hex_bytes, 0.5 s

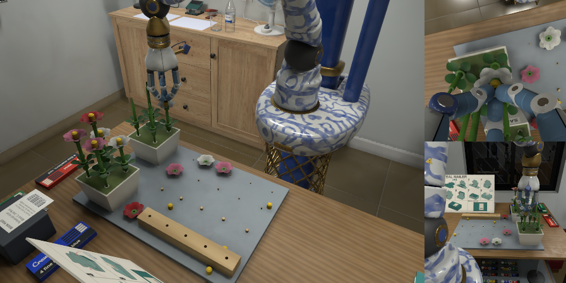R -140 429 799, 0 100 0, 25 0 -97, 3, tips 0 -9 147, 8 5 146, -8 5 146. Base. Camera 1426, 0 60 80, 100 1 0

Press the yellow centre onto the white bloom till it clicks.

801800862800800800FAB800800800800800800800800800800800800
